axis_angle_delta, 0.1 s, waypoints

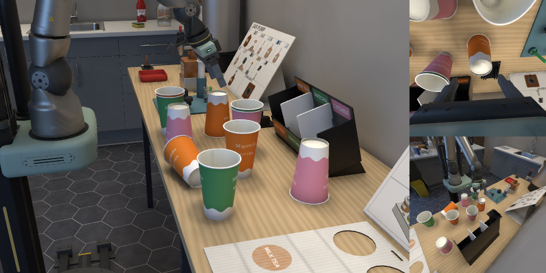R 513 -5 182, 41 0 -91, -1 100 0, 88. Camera 180 -1163 502, 23 89 -39, 97 -25 0

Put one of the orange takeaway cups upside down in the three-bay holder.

position: -0.9 1.0 0.0; rotation: 0.42 0.85 0.31 0.5
